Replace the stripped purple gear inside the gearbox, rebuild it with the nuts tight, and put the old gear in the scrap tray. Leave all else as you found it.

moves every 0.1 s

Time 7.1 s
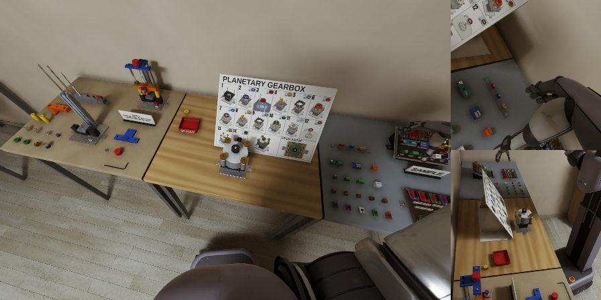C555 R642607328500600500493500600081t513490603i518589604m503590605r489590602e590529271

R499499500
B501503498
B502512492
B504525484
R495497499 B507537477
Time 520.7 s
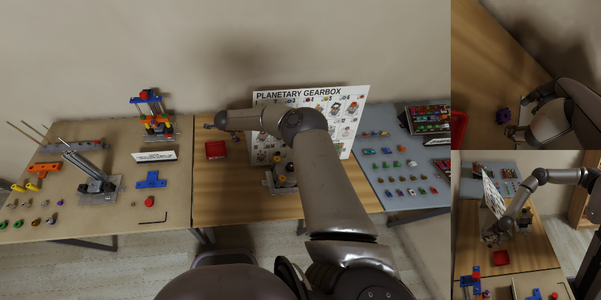C555 R516655375516598492542500591022t513515604i513564606m505536562r491534555e542569310

R500518499
R500514499
hold
R499504499
hold
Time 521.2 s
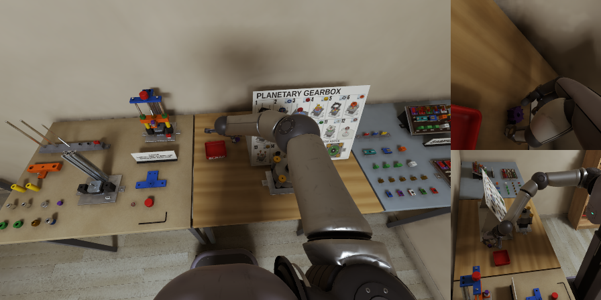C555 R516660375516598492542500591022t513515604i513564606m505536562r491534555e541573310

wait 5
R499499499
hold
hold
Rt500505500i500494500
hold
hold
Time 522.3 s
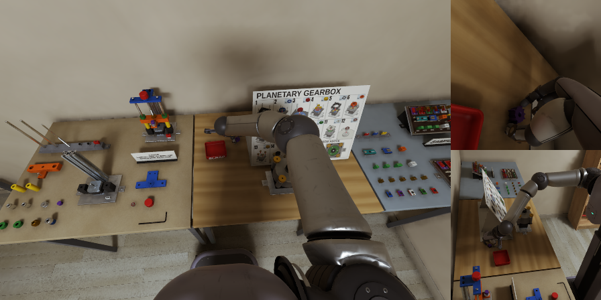C555 R516661375516598493542500591017t513518604i513560606m505536562r491534555e540574310

Rt500504500i500494500
Rt500503500i500494500
Rt500503500i500494500
Rt500502500i500497499
Rt501506499i501494498m500500498r500500498
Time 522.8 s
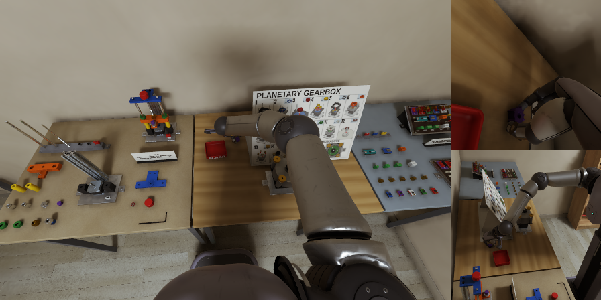C555 R516661375516598493542500591013t513520605i513555606m505536562r491534555e540573310

R499492499m500500497
R497481498t501509498i501492498r500500497
R489472493t500509498m500500497
R474470484500501500500m500500497r500500498
R463475477t500507499r500500498
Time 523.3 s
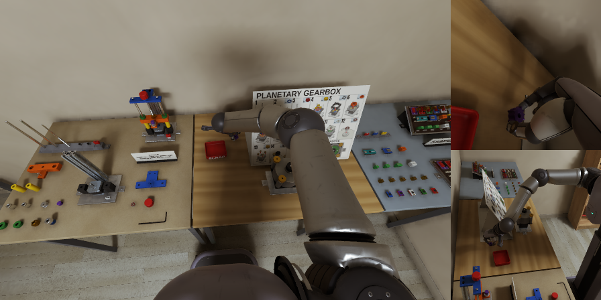C555 R514655374516598493542500591012t513521604i513555605m505537559r491534552e541568310

R456483473500501500500
R457489474500501500500m500500498r500500498
R462493477
R469495481500501500500
R476497484500501500500m500501499r500501499
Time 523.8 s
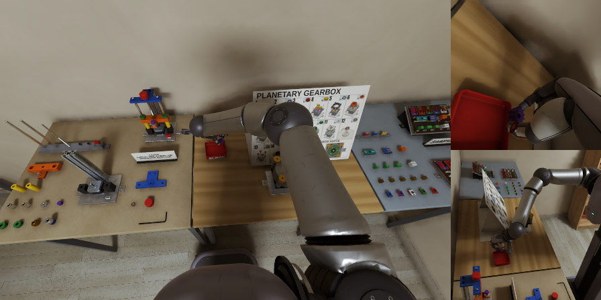C555 R496649364516598493543500590012t512521605i513554605m505537556r491534550e533564310

R483497489
hold
R496499497
hold
hold
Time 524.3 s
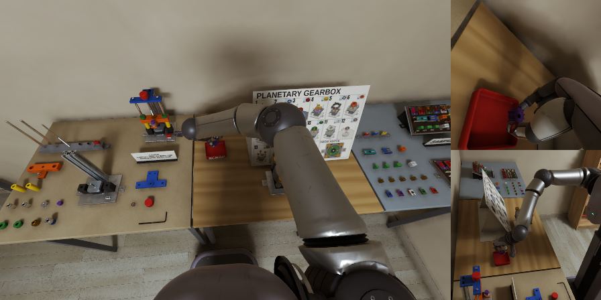C555 R492648361516598492544500590013t512521605i513554605m505537555r491535549e530564309

R501509498499500500500
R502518498
R503524498499500501500
R502525499
R501521499
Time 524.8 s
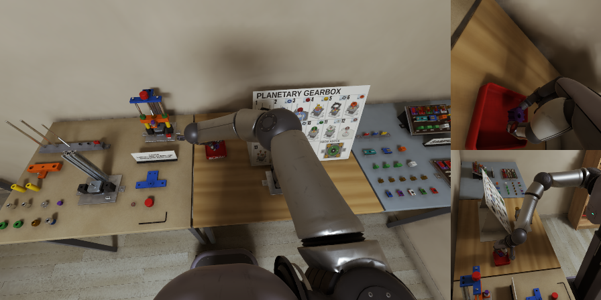C555 R493655361515598491544501590013t512521605i513554605m505537555r491535549e529569309

R500517499
R500510499500501500500
hold
hold
hold
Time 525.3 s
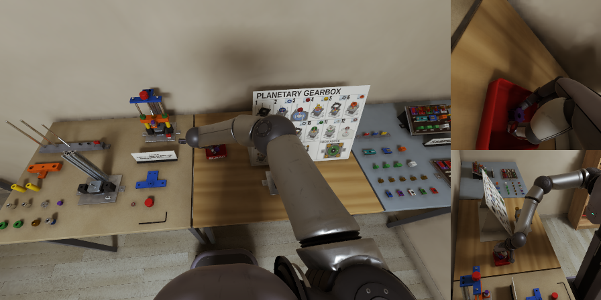C555 R493660361515598491545502589013t512521605i513554605m505537555r491535549e528572309

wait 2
Rt500504499i500497499
Rt501500500i500499500
Rt500498500i500502500
Rt500497500i500503500
Rt500496500i500504500
Rt500493500i500508500m500500502r500499502
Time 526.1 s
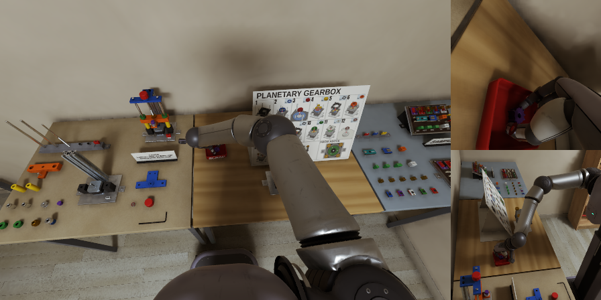C555 R493660360515598491545502589017t512518605i513557605m505537555r491535549e528572309

Rt500496500m500501503r500499504
Rt500498500m500500505r500499504
Rr500500504
Rm500499504r500500503
hold
